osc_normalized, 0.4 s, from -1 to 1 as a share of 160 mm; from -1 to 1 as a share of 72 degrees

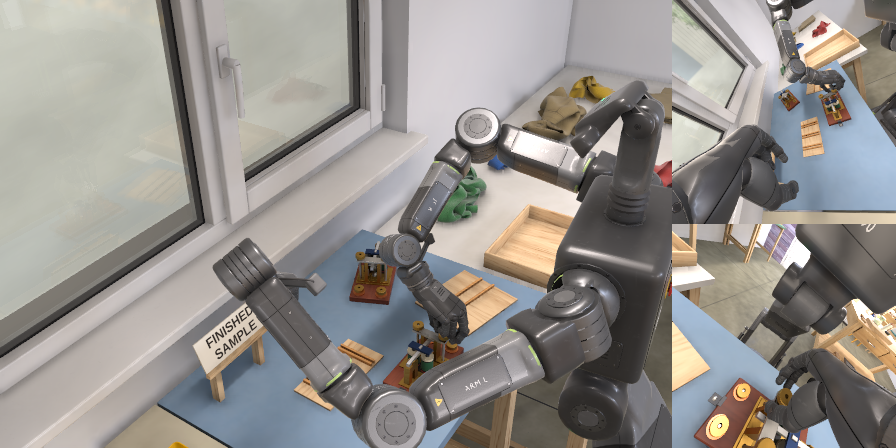R 298 9 97, 0 -1 -100, -100 4 0, 26, tips 24 26 124, 24 67 125, 7 66 125, -10 40 66, -21 39 59. L 449 379 344, 0 -1 -100, -26 97 -1, 17, tips 15 -24 124, 15 -69 126, 7 -43 74, -10 -40 66, -21 -40 59. Base. Camera -118 1156 1167, 43 -72 -54, -87 -49 -4

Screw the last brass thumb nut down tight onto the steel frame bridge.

[0.008, 0.003, -0.006, -0.002, -0.005, -0.282, 0.95, 0.009, 0.129, -0.034, -0.008, -0.051, -0.012, -0.008, -0.047, -0.017, 0.000, 0.000, -0.017, -0.004, -0.002, -0.015, 0.000, 0.004, -0.001, 0.000, 0.000, 0.000, 0.65, 0.000, 0.000, 0.000, 0.000, 0.000, 0.000, 0.000, 0.000, 0.000, 0.000, 0.000, 0.000, 0.000, 0.000, 0.000, 0.000, 0.000, 0.000]
